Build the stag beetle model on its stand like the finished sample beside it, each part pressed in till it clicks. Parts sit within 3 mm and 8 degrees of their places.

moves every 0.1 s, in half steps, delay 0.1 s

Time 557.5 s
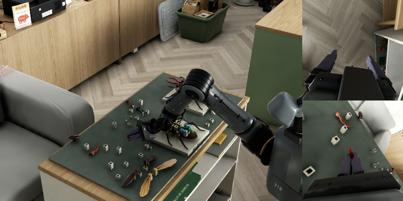C532 R481804649425560527484444581010e549697595 L550854482500600500446500584094e636828476

R456510519438538535500e513516593
R459514516441534532500e511524589
R465518513447528529500e501532565
R480522509469516517500e488532527
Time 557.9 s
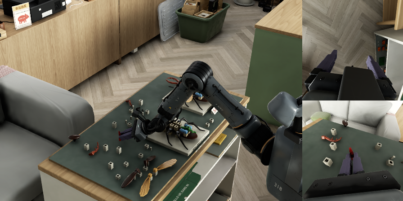C532 R472807653417552523518487597010e551702613 L550854482500600500446500584094e636828476

R494522503492506506500e482522502
R500514500e487510496
hold
R500500500
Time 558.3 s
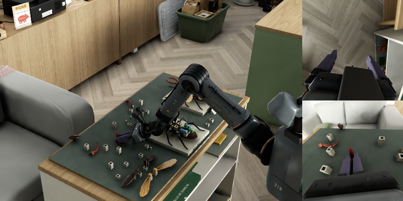C532 R470811654416549523524496597010e548705613 L550854482500600500446500584094e636828476

hold
R500500500500500500510
hold
hold
hold
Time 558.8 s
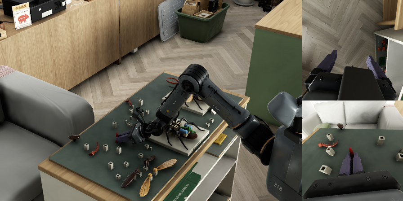C532 R470811654416549523524496597010e548705613 L550854482500600500446500584094e636828476

hold
hold
R504498499
R524486493
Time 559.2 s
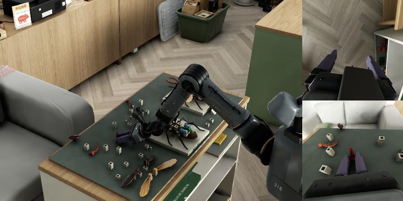C532 R470811654416549523524496597020e548705613 L550854482500600500446500584094e636828476

R542468488
R537446491
R518430495494500500500e529452459
R503440500475506498500e521466461
